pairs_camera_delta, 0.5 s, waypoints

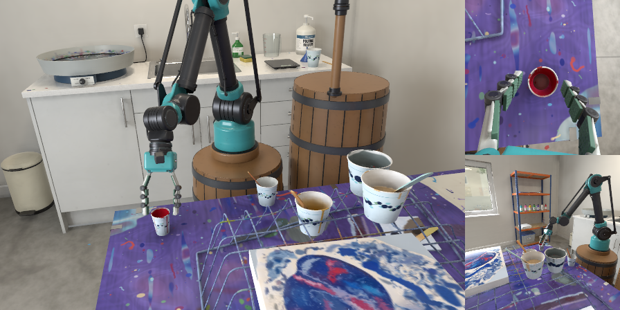R -202 153 1063, 1 100 -3, -100 1 8, 72. Camera 651, -4 -91 -42

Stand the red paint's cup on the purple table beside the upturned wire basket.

position x=-2 y=-87 z=-4 rotation rx=-0.1 ry=+0.0 rz=+0.1
